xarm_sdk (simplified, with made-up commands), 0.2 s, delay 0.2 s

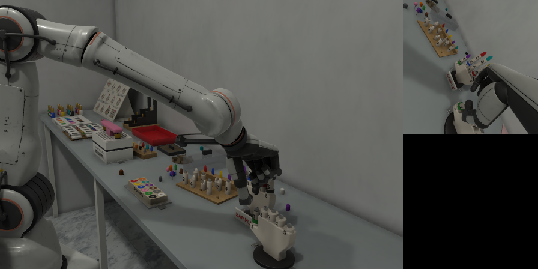R 442 -395 121, 8 -26 -96, 99 8 6, 15, tips 24 41 155, 24 93 157, 9 62 106, -14 57 94, -31 56 84. Base. Camera -328 -705 508, 82 50 -26, 53 -85 2
arm.set_servo_cartesian([441.6, -394.7, 120.9, 176.4, 15.4, 93.8])
arm.set_gripper_position(94)
arm.move_thumb(24.3, 40.9, 154.6)
arm.move_index(24.4, 92.7, 156.9)
arm.move_middle(8.6, 62.0, 105.6)
arm.move_ring(-13.7, 56.7, 93.8)
arm.move_little(-30.7, 55.6, 84.1)
base.move(0.0, 0.0, 0.0)

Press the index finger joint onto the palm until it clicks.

arm.set_servo_cartesian([488.4, -314.0, 168.1, 176.7, 11.8, 95.2])
arm.set_gripper_position(91)
arm.move_thumb(24.4, 41.4, 154.6)
arm.move_index(24.3, 92.2, 156.7)
arm.move_middle(8.3, 61.5, 105.4)
arm.move_ring(-13.7, 56.8, 93.9)
arm.move_little(-30.6, 55.8, 83.9)
base.move(0.0, 0.2, 0.0)
